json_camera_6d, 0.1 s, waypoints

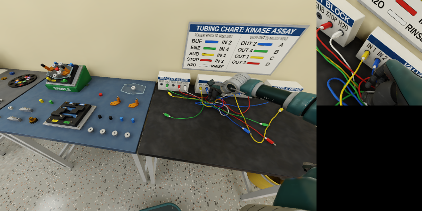R 315 -41 712, -8 68 73, 7 -73 68, 2, tips 15 35 124, 16 59 126, 6 44 75, -10 40 67, -21 39 60. Base. Head -12 46. Camera 527, 0 -69 -72
{"arm": {"position": [0.315, -0.041, 0.712], "rotation": [-0.994, -0.107, -0.014, 0.068, -0.726, 0.684], "gripper": 0.002, "thumb": [0.015, 0.035, 0.124], "index": [0.016, 0.059, 0.126], "middle": [0.006, 0.044, 0.075], "ring": [-0.010, 0.040, 0.067], "little": [-0.021, 0.039, 0.060]}, "base": [0.000, 0.000, 0.000], "head": [-0.202, 0.804]}

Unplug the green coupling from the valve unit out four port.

{"arm": {"position": [0.316, -0.039, 0.712], "rotation": [-0.993, -0.116, -0.002, 0.083, -0.724, 0.685], "gripper": 0.002, "thumb": [0.015, 0.034, 0.125], "index": [0.016, 0.059, 0.126], "middle": [0.006, 0.043, 0.075], "ring": [-0.010, 0.040, 0.067], "little": [-0.021, 0.040, 0.060]}, "base": [0.000, 0.000, 0.001], "head": [-0.208, 0.804]}
